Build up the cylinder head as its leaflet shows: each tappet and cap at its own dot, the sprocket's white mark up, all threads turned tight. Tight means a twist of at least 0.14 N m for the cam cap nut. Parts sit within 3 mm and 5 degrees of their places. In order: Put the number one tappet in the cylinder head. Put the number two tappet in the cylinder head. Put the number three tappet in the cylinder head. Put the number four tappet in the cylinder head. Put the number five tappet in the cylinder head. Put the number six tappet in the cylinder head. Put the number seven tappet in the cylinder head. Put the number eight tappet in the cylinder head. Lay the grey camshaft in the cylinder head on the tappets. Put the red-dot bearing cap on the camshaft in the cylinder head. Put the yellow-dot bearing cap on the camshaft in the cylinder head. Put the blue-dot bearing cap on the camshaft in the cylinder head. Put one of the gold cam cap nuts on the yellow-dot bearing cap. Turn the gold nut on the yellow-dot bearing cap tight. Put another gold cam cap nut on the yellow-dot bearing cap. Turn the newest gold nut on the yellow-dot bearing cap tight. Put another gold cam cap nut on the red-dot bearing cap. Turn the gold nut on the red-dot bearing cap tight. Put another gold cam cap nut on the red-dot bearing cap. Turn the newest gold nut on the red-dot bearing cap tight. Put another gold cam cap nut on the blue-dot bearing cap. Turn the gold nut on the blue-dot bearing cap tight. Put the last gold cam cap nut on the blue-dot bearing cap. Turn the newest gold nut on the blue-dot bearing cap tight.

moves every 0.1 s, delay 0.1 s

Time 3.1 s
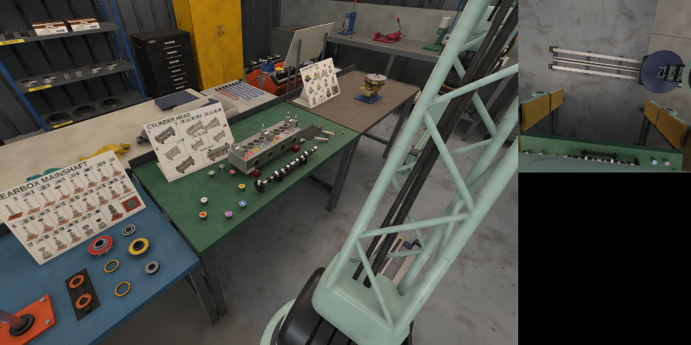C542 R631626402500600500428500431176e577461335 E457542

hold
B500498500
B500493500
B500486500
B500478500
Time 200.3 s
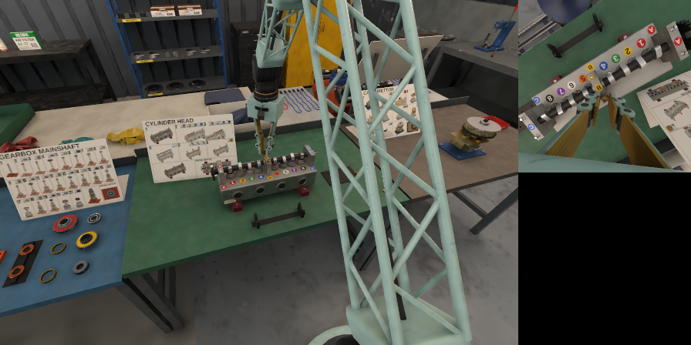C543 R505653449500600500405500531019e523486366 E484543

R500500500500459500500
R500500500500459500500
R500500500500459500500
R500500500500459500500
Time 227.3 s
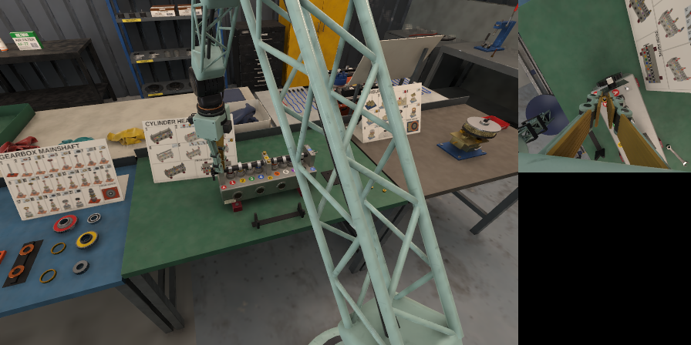C543 R460653421500600500535500594012e497481351 E484543

R500501500500517500500
hold
hold
R500500500500500500500
hold
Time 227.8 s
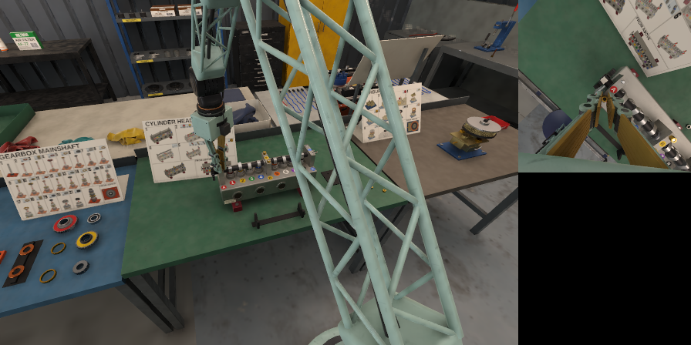C543 R460653421500600500555500583012e497481351 E484543

hold
hold
R500500500500500500510
R500500500500500500507
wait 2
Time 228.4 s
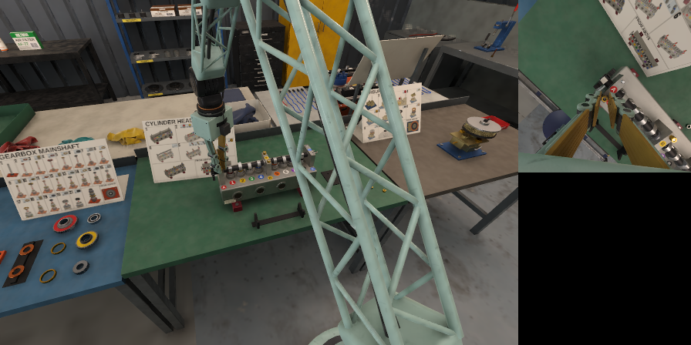C543 R460653421500600500555500583021e497481351 E484543

R500500500500499500500
R500500500500488500500
R500501500500472500500
R500501500500462500500
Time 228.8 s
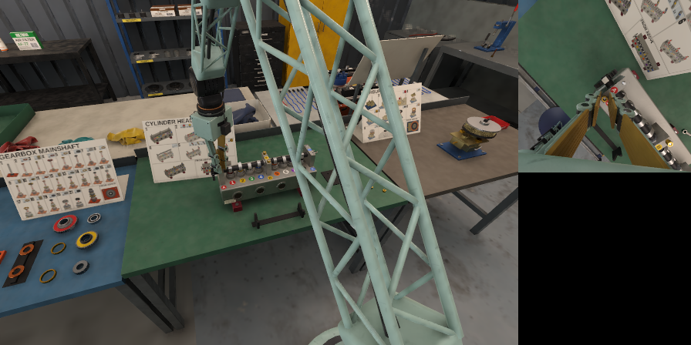C543 R460653421500600500544500590019e497481351 E484543

R500501500500459500500
R500500500500459500500
R500500500500459500500
R500500500500459500500
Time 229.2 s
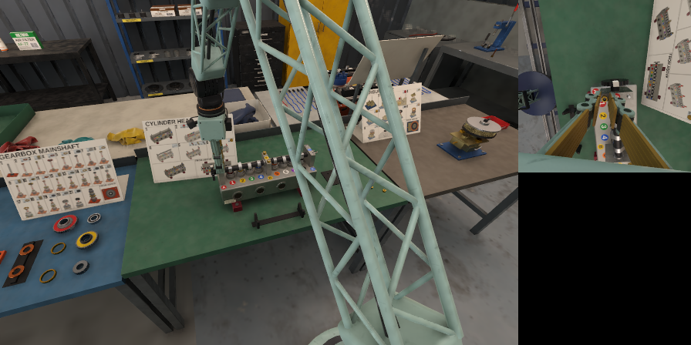C543 R460653421500600500477500597019e497481351 E484543

R500500500500459500500
R500500500500459500500
R500500500500459500500
R500500500500459500500
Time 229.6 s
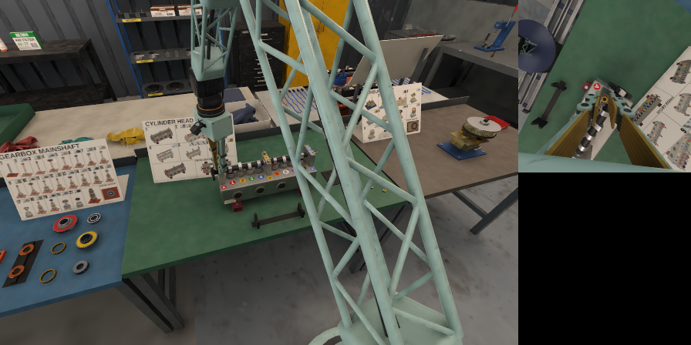C543 R460653421500600500430500571019e497481351 E484543

R500500500500459500500
R500500500500459500500
R500499500500459500500
R500500500500459500500
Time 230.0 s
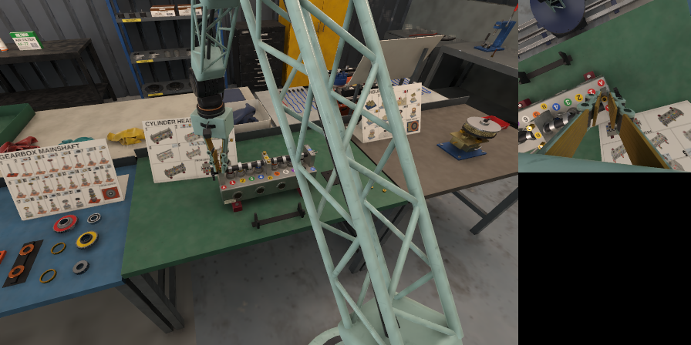C543 R460653421500600500400500509019e497481350 E484543

R500500500500459500500
R500500500500459500500
R500500500500459500500
R500500500500459500500
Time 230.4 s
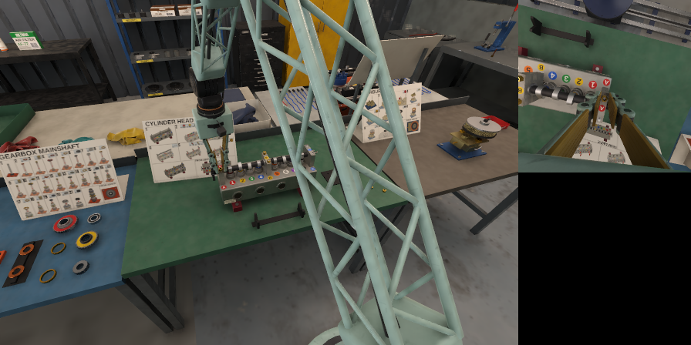C543 R460653421500600500410500456019e497481351 E484543

R500500500500459500500
R500500500500459500500
R500500500500459500500
R500500500500459500500
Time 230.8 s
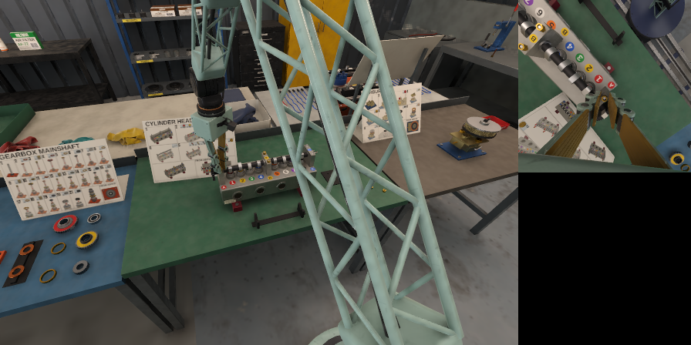C543 R460653421500600500460500408019e497481351 E484543

R500500500500459500500
R500500500500459500500
R500500500500459500500
R500499500500459500500
